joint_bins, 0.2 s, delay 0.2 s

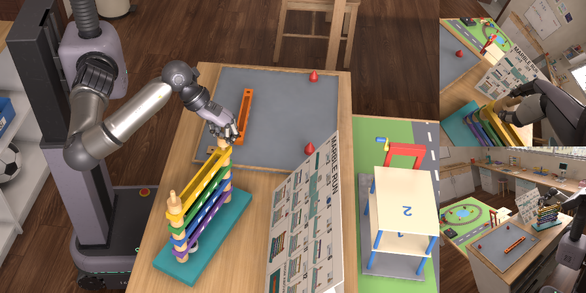R joints 146 89 68 110 -101 -92 39, 431 -380 1090, 2 2 -100, 93 -36 1, 24, tips 14 21 105, 19 59 107, 4 56 105, -9 34 56. Torso joints 715. Base. Camera 447 -1278 1961, -2 70 -71, 100 -1 -3

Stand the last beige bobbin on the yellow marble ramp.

127 129 127 130 127 130 129 31 128 128 128 128 128 128 128 128 128 128 128 128 128 128 128 128
